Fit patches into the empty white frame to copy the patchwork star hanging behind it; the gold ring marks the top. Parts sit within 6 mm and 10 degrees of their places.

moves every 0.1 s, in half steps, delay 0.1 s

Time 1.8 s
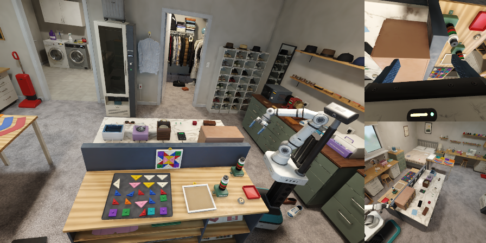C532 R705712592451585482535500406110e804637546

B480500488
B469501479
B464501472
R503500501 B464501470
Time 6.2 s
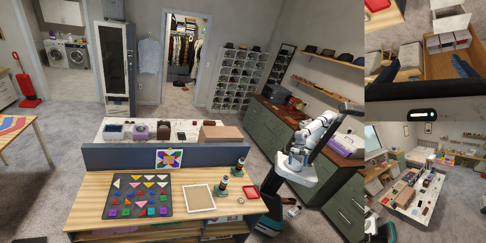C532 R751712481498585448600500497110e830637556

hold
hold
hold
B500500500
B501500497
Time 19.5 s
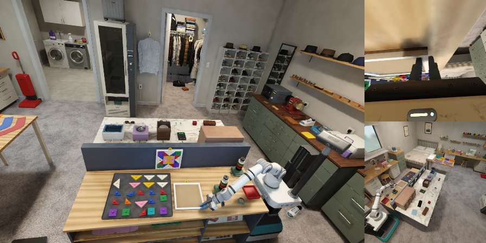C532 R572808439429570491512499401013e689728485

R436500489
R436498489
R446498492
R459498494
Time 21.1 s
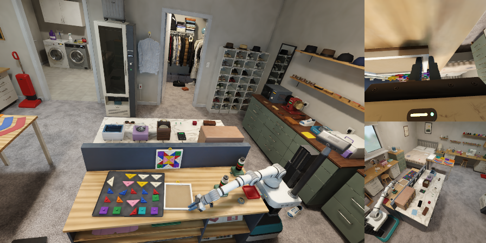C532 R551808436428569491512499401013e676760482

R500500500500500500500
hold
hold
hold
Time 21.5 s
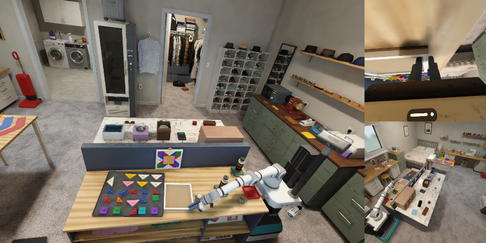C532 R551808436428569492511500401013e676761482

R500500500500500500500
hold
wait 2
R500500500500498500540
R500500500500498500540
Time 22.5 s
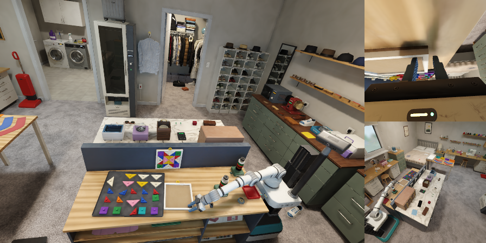C532 R551808436428569492511500401036e676761482

R502500499500500500540
R502500499500500500540
R500498500500500500540
R500500500500500500538
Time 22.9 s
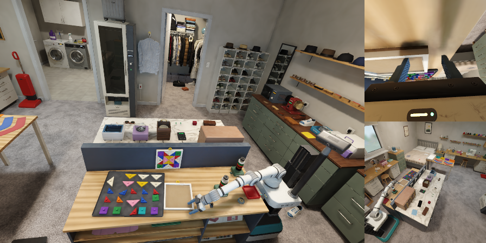C532 R551808436428569492511500401072e676761482

R500500500
hold
hold
hold
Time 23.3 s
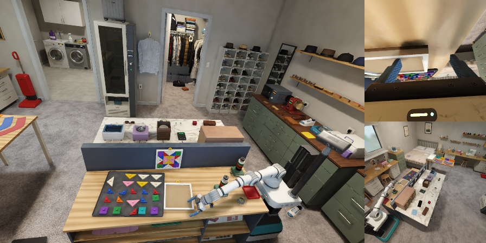C532 R551808436428569492511500401108e676761482

hold
R502490499498498501500
R503476501
R506454504499498498500
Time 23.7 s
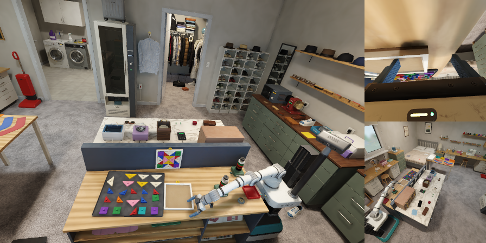C532 R551808436428569491511499401110e676760482

R511436507502498495500
R519412510504496492500
R528390513503496490500
R537380519505496490500
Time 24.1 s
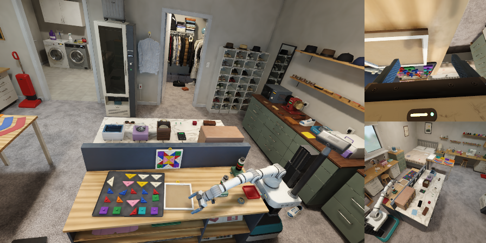C532 R553795437430571491513500401110e678753483

R540380522504496488500
R545380524504496488500
R546382526504496488500
R551386528505496490500
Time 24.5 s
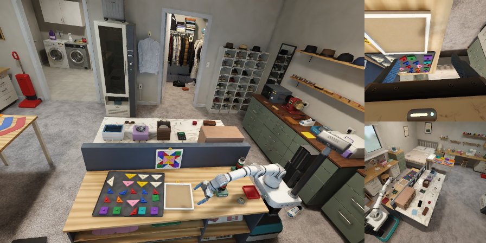C532 R561771441436577491516501401110e681740486

R552392532505496490500
R552402537504496488500
R550418537504498488500
R546438539504498488500
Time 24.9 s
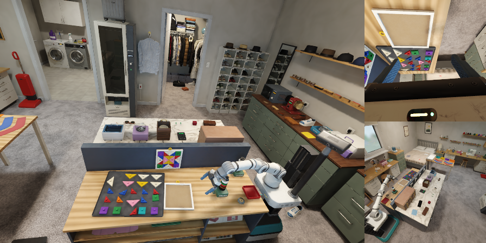C532 R571749447442581491519503402110e685730489

R547448540504498488500
R551454545502498489500
R561460550502500489500
R581456558504500488500
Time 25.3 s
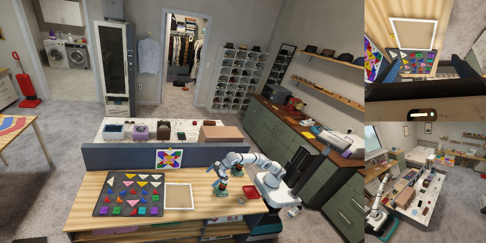C532 R580738455450586492521503402110e691719494

R590456561504500488500
R594460564504500488500
R596458565502500489500
R595458563502500489500
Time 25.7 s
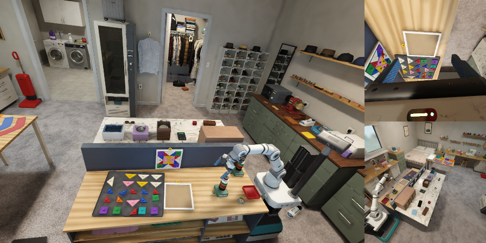C532 R598729467456590494521504402110e707700503

R594458564502500487500
R594458564502500487500
R595458563502500487500
R595458561504502488500
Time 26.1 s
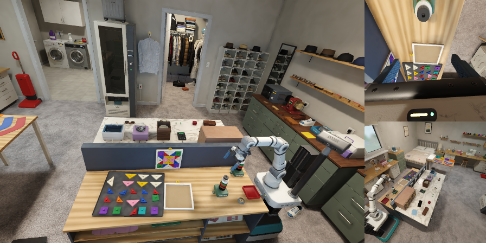C532 R617721479464593495522503402110e724688512

R594458564502502489500
R594456564502504487500
R594456564502504487500
R593458562502504487500
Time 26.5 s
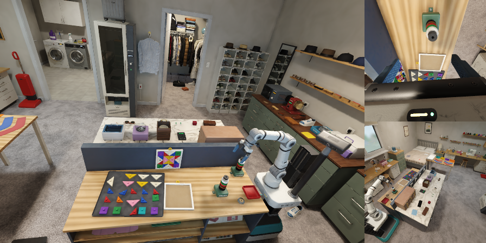C532 R636712492471596496521502402110e739682519

R593458562502504487500
R587462558500506487500
R574468550500504487500
R554476538500502489500
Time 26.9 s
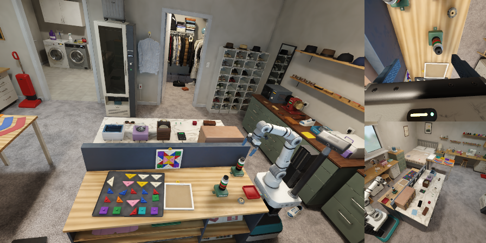C532 R655704504479598497518501402110e753679524

R537482527501502491500
R520488514502502493500
R508494505
hold
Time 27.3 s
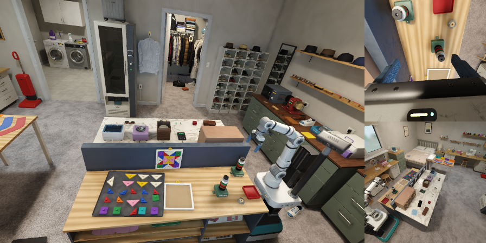C532 R664700510485599497516500401110e757679525

hold
R500500500
B497500501
B488500503
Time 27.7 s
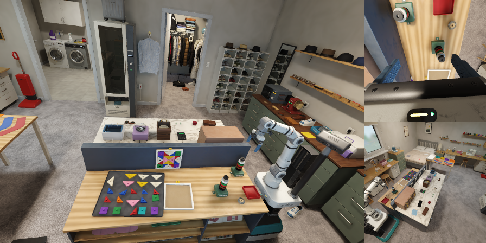C532 R664700510486599498516500401110e757679525

B477500507
B466500512
B457499518
B450499521
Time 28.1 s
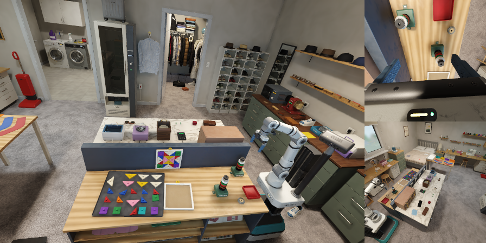C532 R674700511486599497517500401110e765679527

B447499523
B446499524
B449499524
B455499523
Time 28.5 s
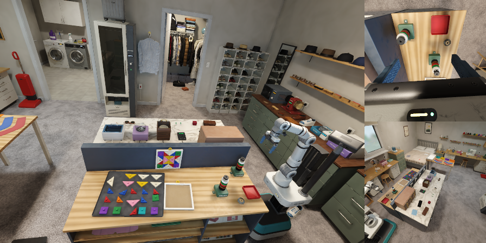C532 R697700510486599497521500402110e786679530

B464499521
R497502499 B475498517
B487498510
B496498503
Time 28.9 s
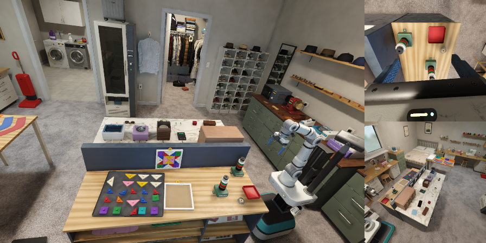C532 R711700509486599496525500403110e801679532

B500498496
B501498488
R503498501 B502498478
R499500503 B504497466
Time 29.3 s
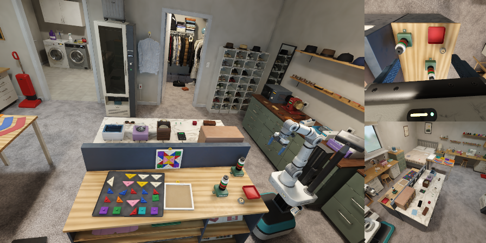C532 R711700509486599496524500403110e802679532

B504497455
B505497446
B505497439
R501500502 B507496431
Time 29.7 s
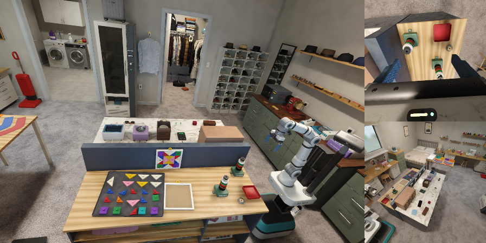C532 R707700519486599498516500401110e800679534

B507496425
B508496416
R499500503 B508495411
B508495404
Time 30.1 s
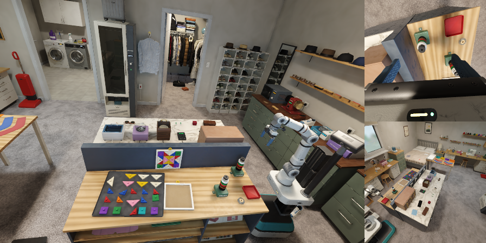C532 R702700537486599500500500400110e796679537

B509494400
R499500503 B510493398
B509493393
B510492388
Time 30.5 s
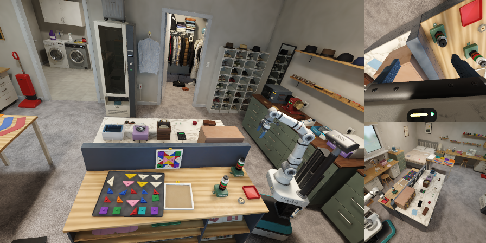C532 R700700562486599503479500402110e793679541

B511490386
B511491383
B512489382
R501500504 B514486386
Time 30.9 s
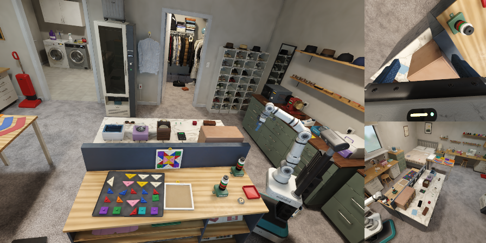C532 R706699590487599507454500411110e790679546

B512490388
B512487390
B515483403
B511488410
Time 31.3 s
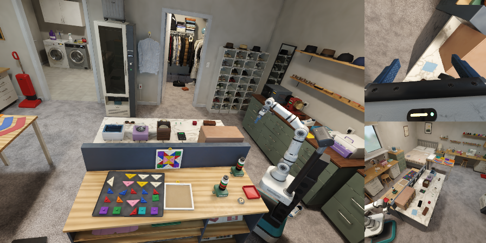C532 R721700622489599510431500427110e789679555

B512485409
B513482418
R500506511 B508486422
B508483423
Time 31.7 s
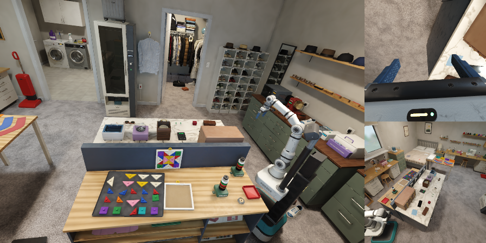C532 R739701644492599511415500447110e788679563

B508480431
B505482431
B506480433
B505478442
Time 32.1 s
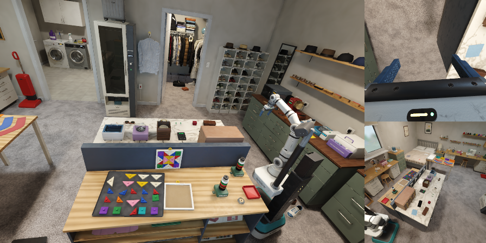C532 R756699656495599514407500464110e789679568

B502479445
R495496491 B501478450
B501476456
B499476459
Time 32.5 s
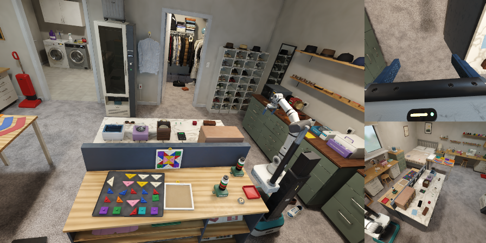C532 R769700665496599514403500477110e790679573

B500476465
R500500500 B499475472
B499475479
B499475486
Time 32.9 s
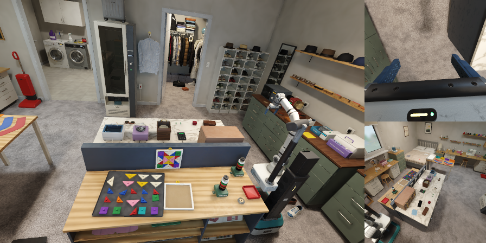C532 R776700668497599514401500484110e792679575

hold
hold
hold
hold
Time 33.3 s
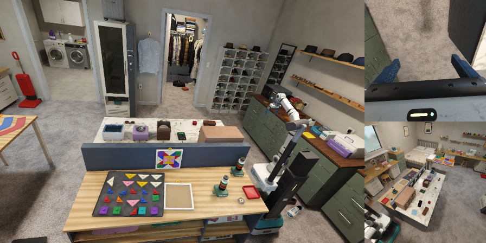C532 R778700668498599514401500485110e792679575

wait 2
B500500500
B502500500
B504500500
B508500501
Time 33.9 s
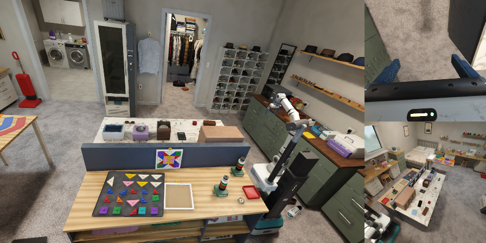C532 R778700668498599514401500485110e792679575

B511500501
B515500502
B519500502
B522500503
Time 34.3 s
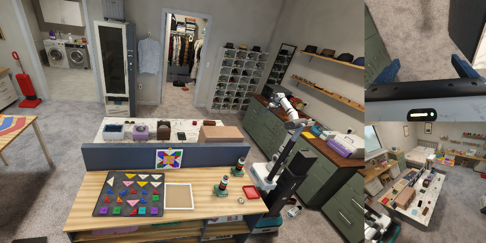C532 R777700672498599514401500485110e791679579

B525500504
B529501505
B532501506
B535501507
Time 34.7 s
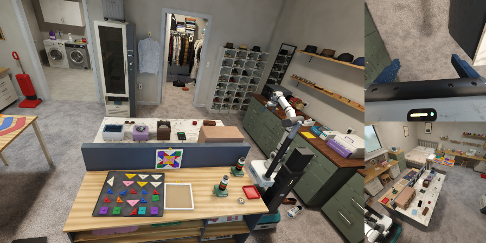C532 R776700682498599514401500485110e790679589

B538501508
B541501509
B543502510
B546502511
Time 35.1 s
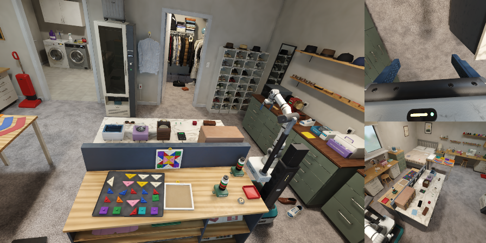C532 R774700697498599514401500485110e787679604

B549502510
B551502509
B553502509
B554503508
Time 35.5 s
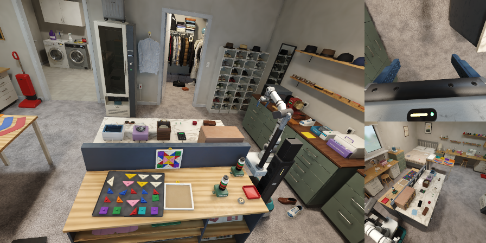C532 R769700716498599514401500484110e784679623

B556503507
B558503505
B560503503
B560502501
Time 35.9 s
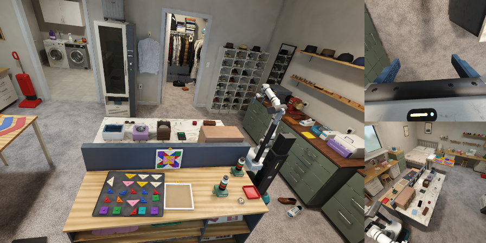C532 R763700737497599514402500482110e780679645

B561502500
B562502499
B562502500
B562502499
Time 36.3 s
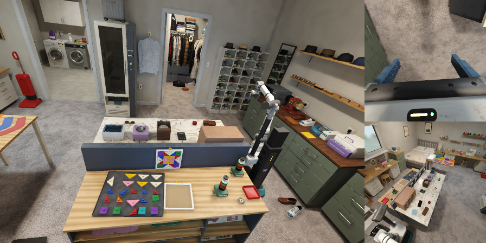C532 R756700762497599514402500481110e775679669

B563502499
B563502499
B562501499
B561501498
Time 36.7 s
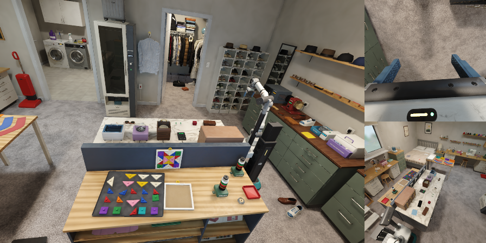C532 R750700786497599514402500480110e769679694

B561501498
B560501499
B558501499
B557501498
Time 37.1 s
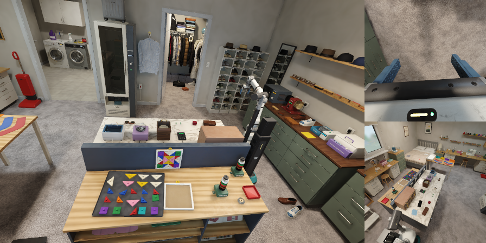C532 R744700810497599514402500479110e764679718

B556501498
B554501498
B552501498
B550501498
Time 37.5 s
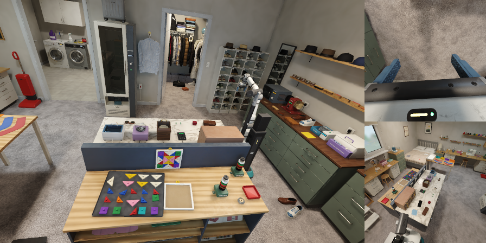C532 R738700833497599514402500478110e759679740

B547501497
B545501497
B543501497
B540501497
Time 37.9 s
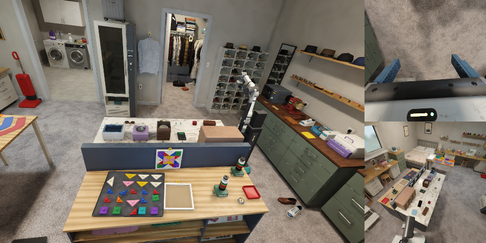C532 R733700851497599514403500477110e754679759

B536501497
B534501496
B531501496
B528501496
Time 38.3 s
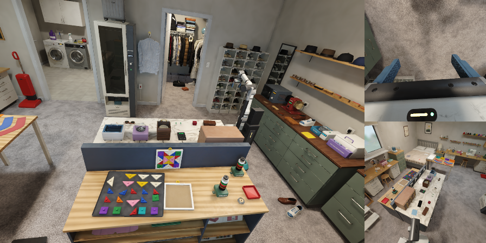C532 R729700866497599514403500477110e751679774

B524501496
B520501497
B517501497
B514501497
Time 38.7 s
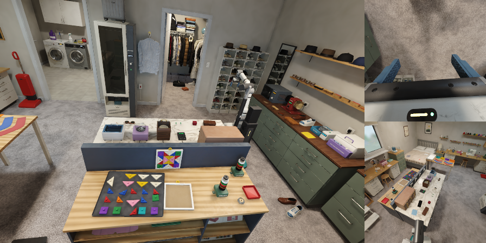C532 R726700876497599514403500477110e748679784

B511501497
B507501498
hold
B502501501
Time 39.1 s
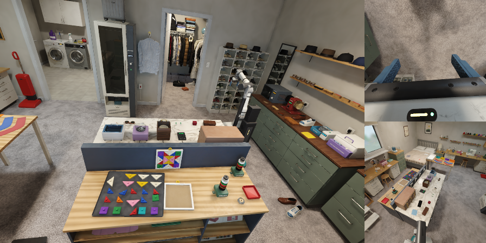C532 R725700880497599514403500477110e747679788

B506501507
B512501517
B517501528
R498500501 B522501538
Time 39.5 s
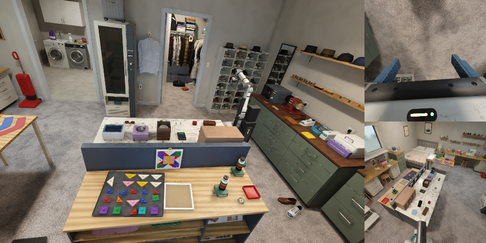C532 R723700882496599514403500475110e746679791

B527502547
B532502554
R498502501 B537502561
B542503568
